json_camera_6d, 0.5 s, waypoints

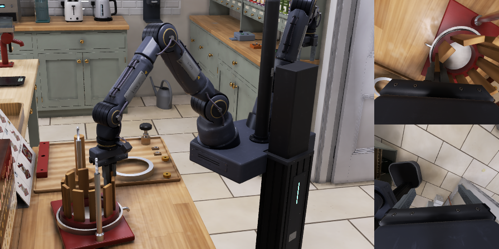R 563 -308 2353, -3 93 36, 73 -22 64, 110. L -242 178 1537, -3 93 36, -75 22 -62, 9. Base. Camera 1704, 3 -93 -36
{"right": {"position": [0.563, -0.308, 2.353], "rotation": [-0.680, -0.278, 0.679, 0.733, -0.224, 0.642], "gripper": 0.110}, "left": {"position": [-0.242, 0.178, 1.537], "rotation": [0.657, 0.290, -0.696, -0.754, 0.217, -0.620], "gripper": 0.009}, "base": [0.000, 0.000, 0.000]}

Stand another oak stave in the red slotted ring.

{"right": {"position": [0.564, -0.308, 2.354], "rotation": [-0.679, -0.278, 0.679, 0.733, -0.222, 0.642], "gripper": 0.110}, "left": {"position": [-0.243, 0.188, 1.541], "rotation": [0.656, 0.291, -0.696, -0.754, 0.217, -0.620], "gripper": 0.024}, "base": [0.000, 0.000, 0.000]}
